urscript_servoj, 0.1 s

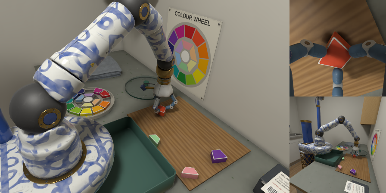R joints -15 52 6 89 -8 39 0, 549 171 38, 0 0 -100, 91 42 0, 39, tips 0 -27 133, 24 13 133, -25 14 132. Torso joints 582. Base. Camera 71 -413 614, 45 69 -56, 85 -53 3
servoj([-0.2597, 0.9130, 0.1120, 1.5620, -0.1434, 0.6734, 0.0022])
rq_move(185)
set_thumb([0.000, -0.027, 0.133])
set_index([0.024, 0.013, 0.133])
set_middle([-0.025, 0.014, 0.132])
set_torso([0.582])
set_base([0.000, 0.000, 0.0000])

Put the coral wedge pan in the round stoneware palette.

servoj([-0.2564, 0.8722, 0.1169, 1.5692, -0.1392, 0.7068, -0.0007])
rq_move(210)
set_thumb([0.000, -0.023, 0.131])
set_index([0.018, 0.010, 0.130])
set_middle([-0.019, 0.011, 0.129])
set_base([0.000, 0.000, 0.0004])
